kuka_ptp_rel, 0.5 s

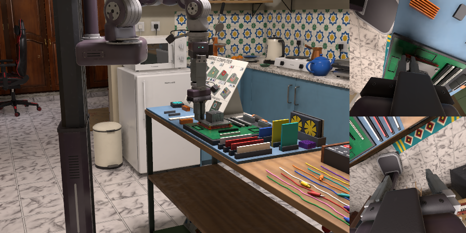R joints 39 7 41 109 0 23 -40, 291 -379 295, 0 0 -100, 0 -100 0, 94. L joints -26 64 21 94 105 0 37, 374 35 68, 1 -1 -100, 90 44 0, 13. Torso joints 912. Base. Camera 39 -1748 512, 12 96 -24, 99 -13 -1

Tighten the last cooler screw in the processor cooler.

R: PTP_REL {A1 -0.11, A2 0.05, A3 -0.01, A4 -0.05, A5 -0.06, A6 0.03, A7 0.16}
L: PTP_REL {A1 0.22, A2 2.51, A3 -4.88, A4 2.64, A5 8.29, A6 0.26, A7 9.89}
L: GRIP(0.0)
